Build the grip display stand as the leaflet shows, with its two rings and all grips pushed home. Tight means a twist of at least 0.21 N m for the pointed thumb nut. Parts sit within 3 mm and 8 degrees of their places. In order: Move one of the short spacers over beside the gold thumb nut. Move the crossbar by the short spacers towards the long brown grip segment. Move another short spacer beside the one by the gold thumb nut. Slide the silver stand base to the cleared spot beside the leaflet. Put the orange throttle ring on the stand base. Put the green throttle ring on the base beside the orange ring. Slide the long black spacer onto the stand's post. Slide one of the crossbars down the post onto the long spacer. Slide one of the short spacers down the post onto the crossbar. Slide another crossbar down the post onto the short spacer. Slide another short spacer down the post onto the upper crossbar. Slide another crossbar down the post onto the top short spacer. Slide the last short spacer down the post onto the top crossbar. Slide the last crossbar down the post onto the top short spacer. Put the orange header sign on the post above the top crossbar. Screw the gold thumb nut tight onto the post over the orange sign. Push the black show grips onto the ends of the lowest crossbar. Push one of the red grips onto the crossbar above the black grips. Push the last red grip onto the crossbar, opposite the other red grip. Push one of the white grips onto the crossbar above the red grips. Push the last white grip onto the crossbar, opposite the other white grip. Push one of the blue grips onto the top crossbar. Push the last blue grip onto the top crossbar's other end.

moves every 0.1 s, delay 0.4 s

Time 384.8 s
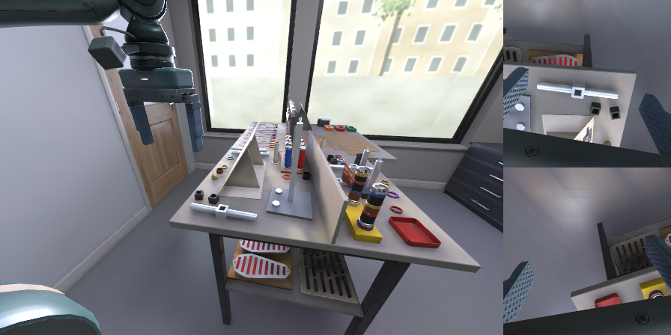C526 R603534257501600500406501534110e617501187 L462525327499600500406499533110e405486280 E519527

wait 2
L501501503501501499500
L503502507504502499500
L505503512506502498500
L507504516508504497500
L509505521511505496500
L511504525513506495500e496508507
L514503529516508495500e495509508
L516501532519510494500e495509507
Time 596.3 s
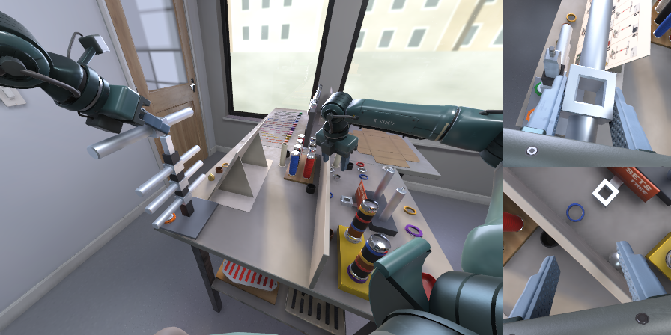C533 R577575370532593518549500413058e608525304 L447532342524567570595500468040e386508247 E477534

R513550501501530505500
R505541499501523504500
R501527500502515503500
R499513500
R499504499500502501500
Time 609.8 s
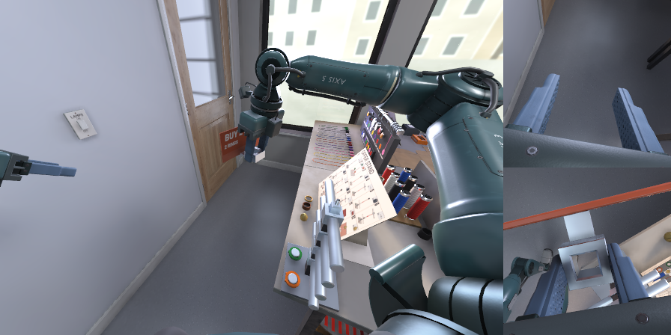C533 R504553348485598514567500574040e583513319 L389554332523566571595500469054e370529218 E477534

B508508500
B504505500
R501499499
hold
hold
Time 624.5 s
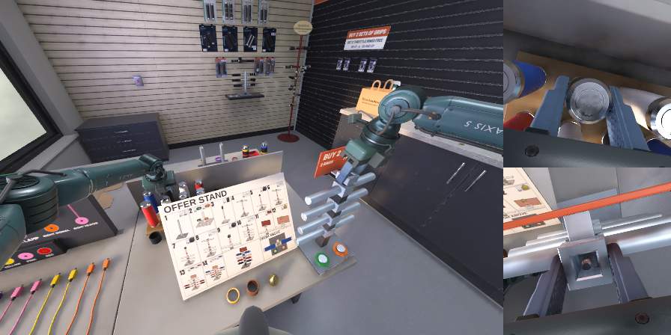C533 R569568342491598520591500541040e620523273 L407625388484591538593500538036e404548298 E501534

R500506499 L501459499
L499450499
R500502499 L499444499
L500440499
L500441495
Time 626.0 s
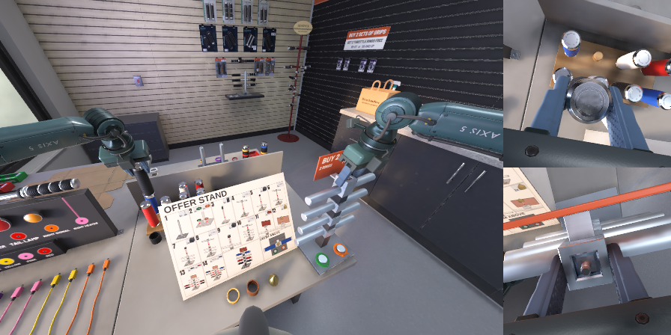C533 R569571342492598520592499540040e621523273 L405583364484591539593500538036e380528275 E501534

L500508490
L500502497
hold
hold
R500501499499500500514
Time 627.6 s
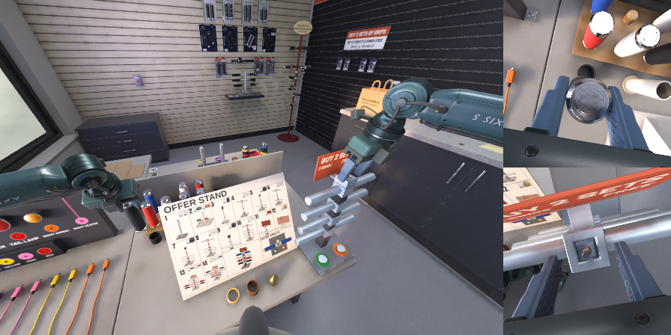C533 R570563340492598519591500541054e621521272 L404599343485591538593500538036e371535260 E501534

R476534456497476499500
R475534457498476498500
R475537460498476498500
R473539465498476498500
R471542472498476498500
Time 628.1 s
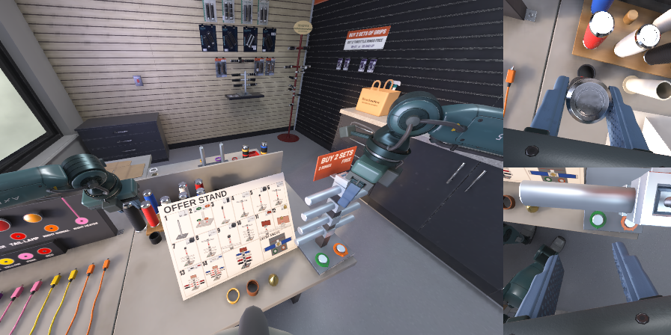C533 R560571321489599511572500569050e624524268 L404599343485591538593500538036e371535260 E501534

R470545481498476498500e477509533
R469547492499477498500
R469547501500477497500 L500500500
R469547510500476497500
R470546517500476498500
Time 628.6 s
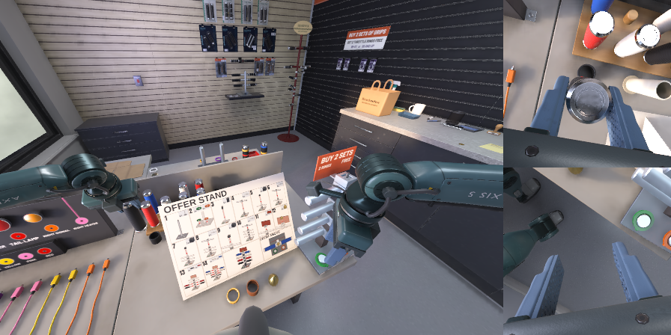C533 R545592301491600503534500594050e621529275 L404599343485591538593500538036e371535260 E501534

R471544519501478498500
R474540519502480498500
R481530515501484499500
R488519511501489499500e480507508
R494509506
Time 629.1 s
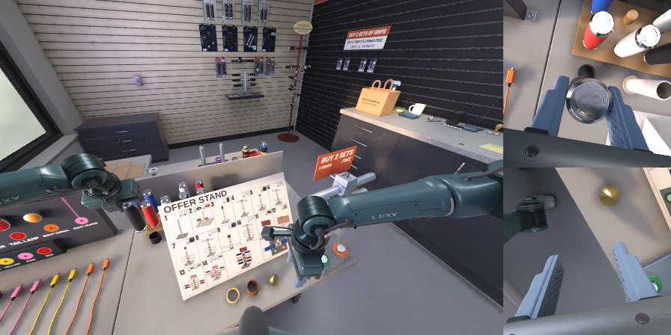C533 R528618303496600498489501599050e601539295 L404599343485591538593500538036e371535260 E501534

hold
hold
hold
hold
R502507502
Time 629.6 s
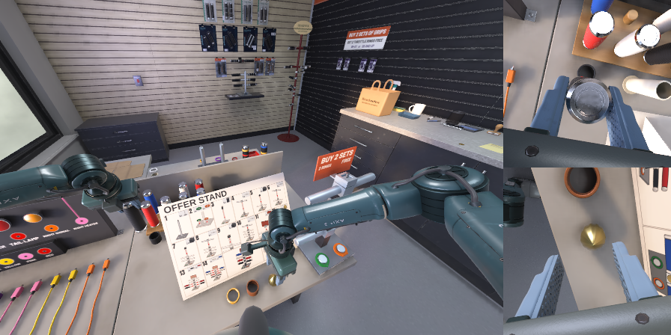C533 R519633310500600499464501593050e586547302 L404599343485591538593500538036e371535260 E501534

R503516504500499500500
R503526504
R501530503501500500500
R501527501
R500520500
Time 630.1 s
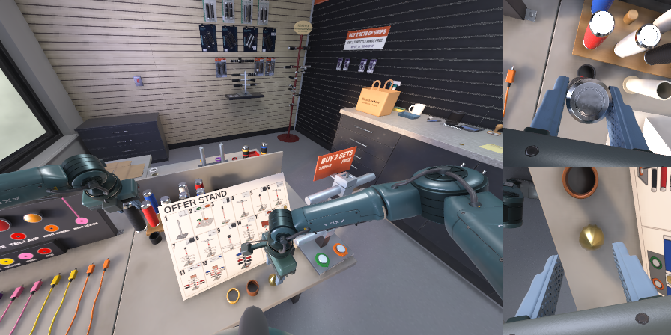C533 R519634311500600499464500593050e586547302 L404599343485591538593500538036e371535260 E501534

R500515500
R500512500
R500506500
hold
hold
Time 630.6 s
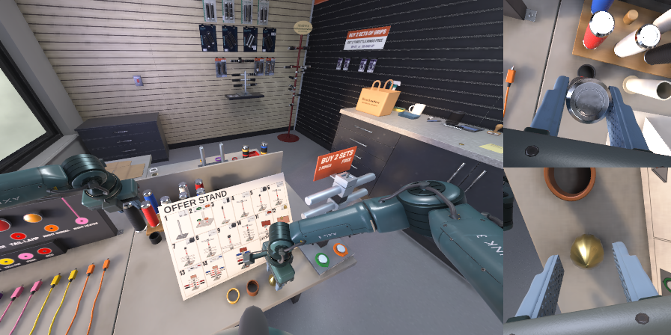C533 R520648312500600500464500593050e584556301 L404599343485591538593500538036e371535260 E501534

R500500500500500500460
R500500500500500500460
R500500500500500500460
R500500500500500500461
hold
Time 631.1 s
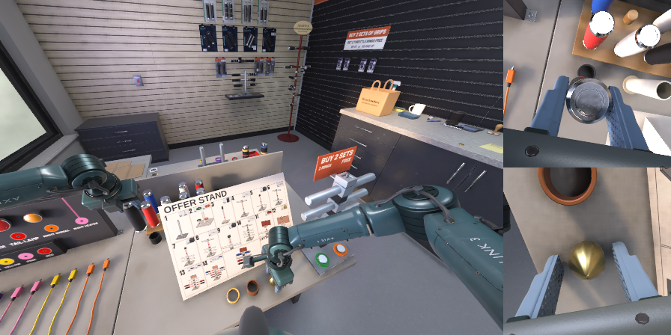C533 R520651312500600500464500593050e583558301 L404599343485591538593500538036e371535260 E501534

hold
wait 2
R500488500
R501475500500499500500
R506462496500496501500
R513453492500493500500
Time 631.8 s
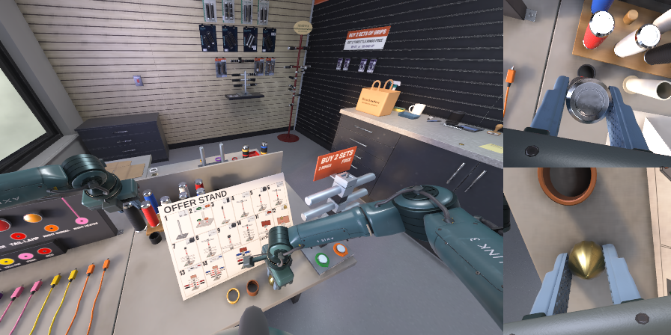C533 R520651312500600500464500593032e583558301 L404599343485591538593500538036e371535260 E501534

R520449487500489500500e526465492
R525449483500485500500e532463487
R528448482499484500500e535466480
R529447484499484500500e533466476
R529448490500484500500
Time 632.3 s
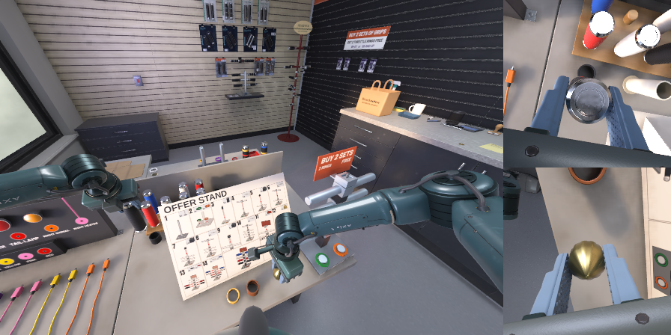C533 R524633310500600501456499590032e590548300 L404599343485591538593500538036e371535260 E501534

R529447497500483500500
R529448506500483500500
R529448515500484500500
R527451524500484499500
R525454533500483499500
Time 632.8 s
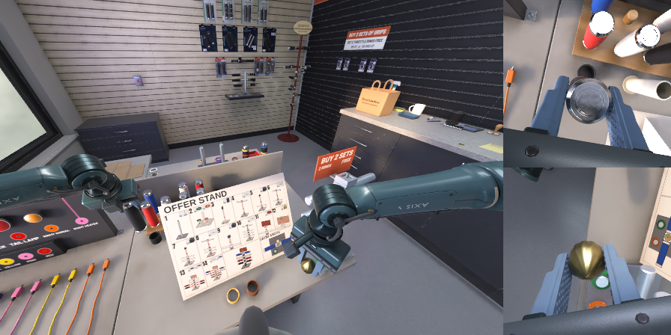C533 R539604302499600500432499573032e608530289 L404599343485591538593500538036e371535260 E501534

R524457539500484500500e501488494
R523459541500484500500e497488499
R522460542501483500500e493489504
R522461542501484499500e489489508
R522462542501484499500e486488511
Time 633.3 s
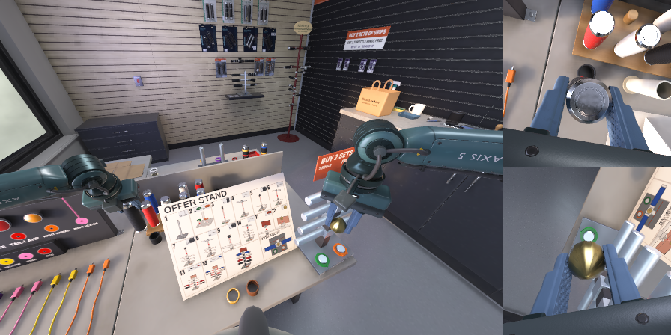C533 R554577313499600500412500548032e619521275 L404599343485591538593500538036e371535260 E501534

R520465539501485500500
R515473529501489500500
R510483519501493499500
R505492510501496499500
hold
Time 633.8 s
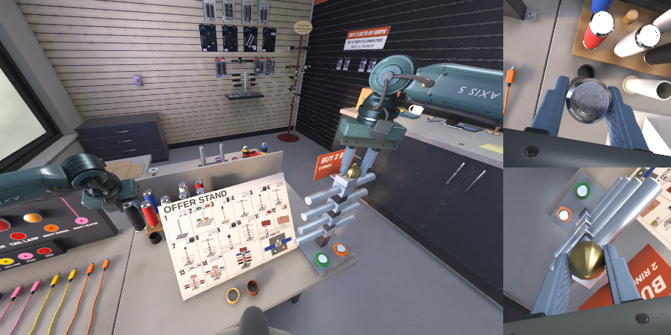C533 R566555335499600499402499520032e614515278 L404599343485591538593500538036e371535260 E501534

hold
hold
R499507499
R498514499500500499500
R499517499
R500515499
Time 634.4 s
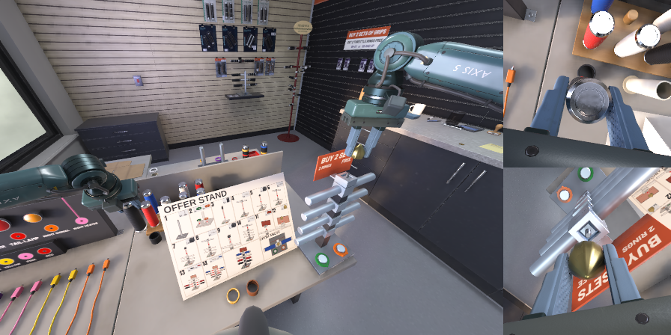C533 R570549342500600500401500510032e610513281 L404599343485591538593500538036e371535260 E501534

R500514499
R500514499
R500514500
R500514500
R500513499
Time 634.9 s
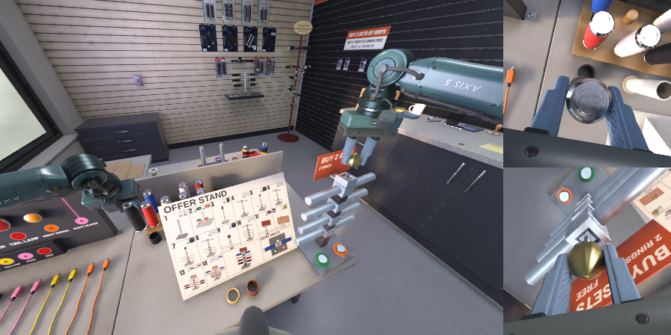C533 R569556342501600500401501510032e611515281 L404599343485591538593500538036e371535260 E501534

R500511499
R500507499
hold
hold
R500502499
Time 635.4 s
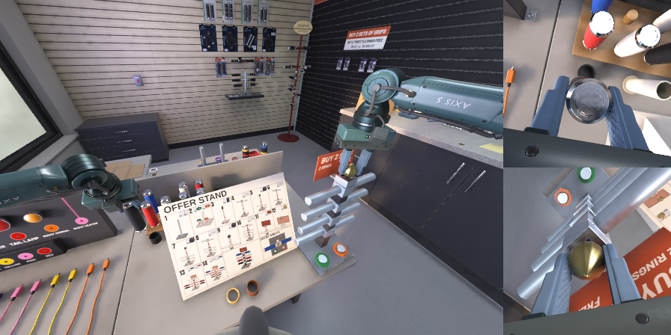C533 R569563342501600501401501510032e612518281 L404599343485591538593500538036e371535260 E501534

R500502499499503500500
R500501499499522500500e499497500
R500501499499543500500
R500501499499552500500
R500501499499553500500e498494499
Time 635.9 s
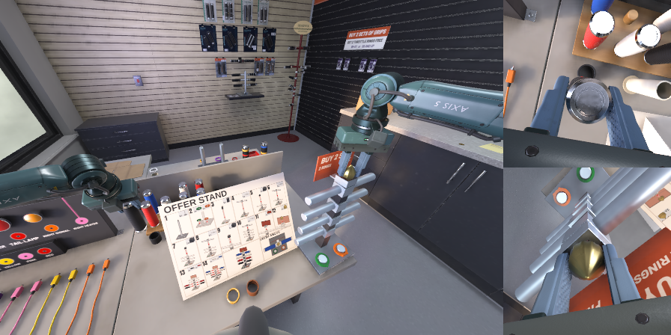C533 R569565342501600501401500511032e613519281 L404599343485591538593500538036e371535260 E501534

R500501499499553500500
R500501499499553500500
R499501499500553500500
R499501500500553500500e498493499
R499501500499553500500
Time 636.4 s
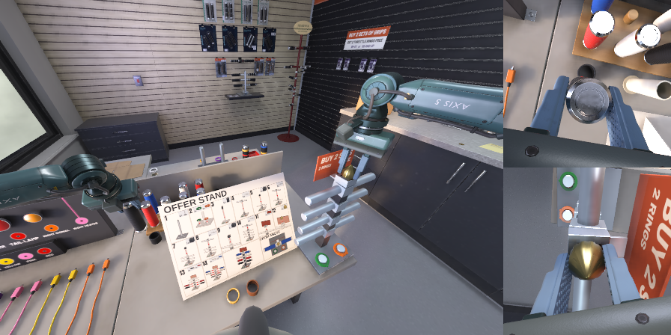C533 R570564342501600501440500580032e612517281 L404599343485591538593500538036e371535260 E501534

R499501500500554500500
R500501500500554500500
R500501500500553500500e498493499
R500501500500553500500
R500501500500553500500
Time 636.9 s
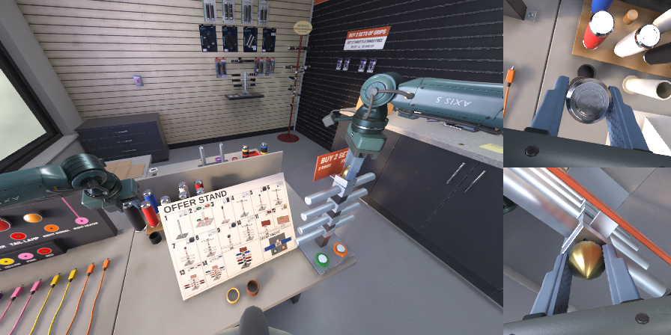C533 R569565342501600500536499593032e611514281 L404599343485591538593500538036e371535260 E501534

R500501500500553500500
R500501501500553500500e496492499
R500501501500554500500
R500501501500554500500
R500501500499553500500
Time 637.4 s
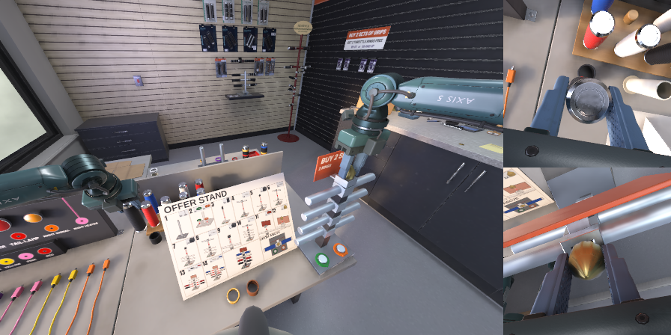C533 R569565342500600500598500520032e611511280 L404599343485591538593500538036e371535260 E501534

R501501500500553500500
R501501500500553500500e496491499
R501501500499553500500e497495500
R501501500499554499500
R501501500500554499500
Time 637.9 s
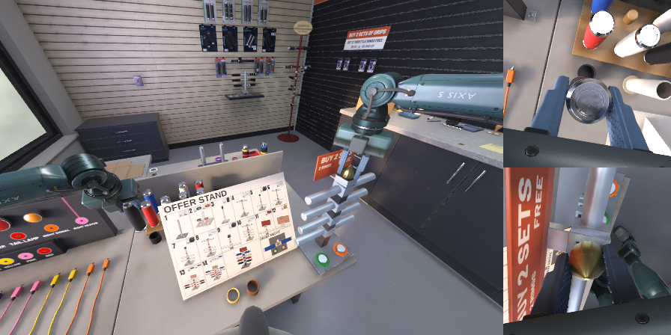C533 R569565342500600500569500428032e609508279 L404599343485591538593500538036e371535260 E501534

R501500500500553500500
R501500500499549500500
R501500500499531499500
hold
R501500500500502500500
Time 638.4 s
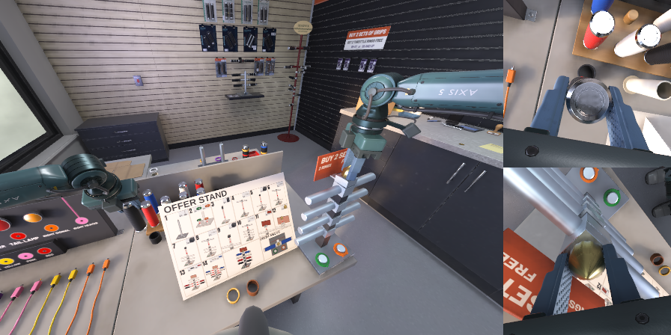C533 R569565342500600501476501403032e608505278 L404599343485591538593500538036e371535260 E501534

hold
hold
R500500500500499500510
R500500499500496500508
R500500499500478500500
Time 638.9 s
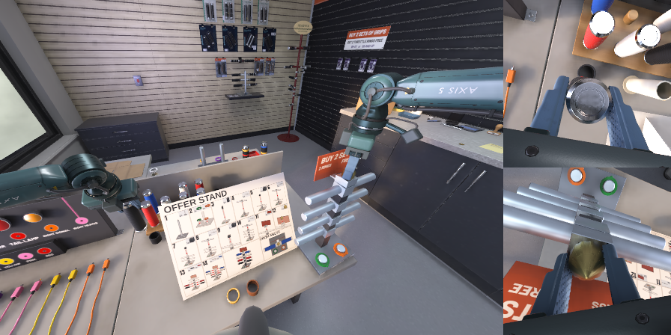C533 R569565342500600500441501419032e607503278 L404599343485591538593500538036e371535260 E501534

R499500500500458500500
R500500500500449500500
R500500500500448500500
R500500500500447500500
R500500500499447500500
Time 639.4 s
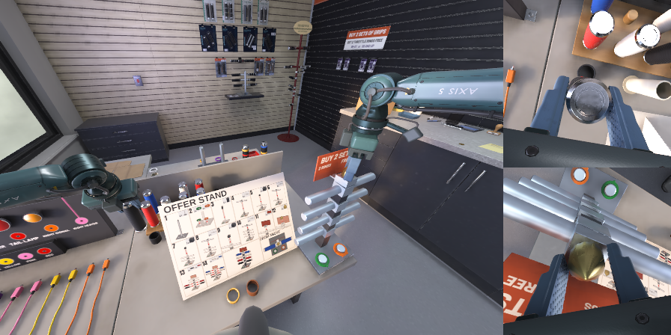C533 R569565342501600500462500408040e608504278 L404599343485591538593500538036e371535260 E501534

R500500500500448500500
R500500500500448501500e502504501
R500500500500448501500
R500500500500448500500
R500500500500447500500
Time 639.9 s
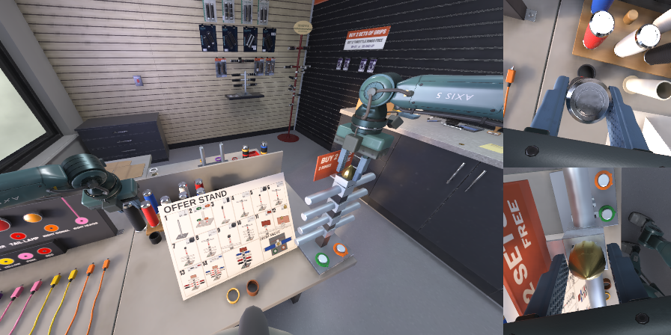C533 R569565342501600500556499417040e610509280 L404599343485591538593500538036e371535260 E501534

R500500500500447500500
R500500500500448500500e501503500
R500501500500448501500
R500500500500448501500
R500500500500448500500
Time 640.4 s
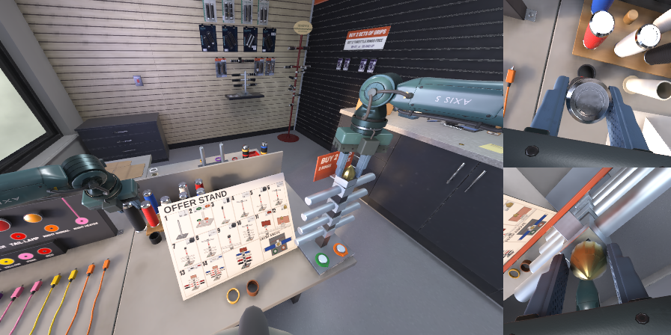C533 R569565342501600500600499502040e611512280 L404599343485591538593500538036e371535260 E501534

R500500500500448500500e500502501
R500500500500447500500
R500500500500447500500
R500500499500448501500
R500500500500448501500
